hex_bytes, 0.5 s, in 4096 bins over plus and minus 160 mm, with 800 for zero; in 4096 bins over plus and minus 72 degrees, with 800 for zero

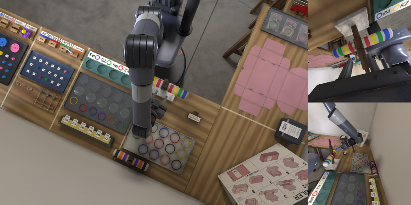R 27 894 97, 37 62 69, -87 -4 50, 44. Base. Camera 1108, -1 100 7, 100 1 0

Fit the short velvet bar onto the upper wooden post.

C736BB4D599B9C2A48808800800800
